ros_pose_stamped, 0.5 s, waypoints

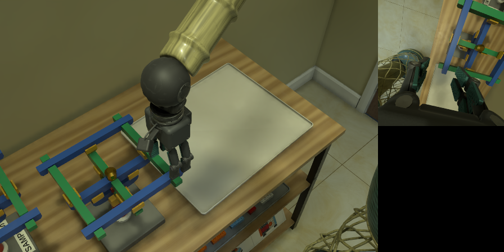R 642 167 388, 1 0 -100, 86 -51 1, 61. Base. Camera 420 650 1147, 22 -59 -78, -94 -34 0
pose: {position: {x: 0.6419, y: 0.1673, z: 0.3878}, orientation: {x: 0.870, y: 0.493, z: 0.005, w: 0.003}}
gripper: {position: 0.0606}
base: {forward: 0.0000, left: 0.0000, turn_left: 0.000}

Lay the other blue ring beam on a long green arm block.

pose: {position: {x: 0.6316, y: 0.1646, z: 0.3980}, orientation: {x: 0.870, y: 0.493, z: 0.001, w: 0.003}}
gripper: {position: 0.0605}
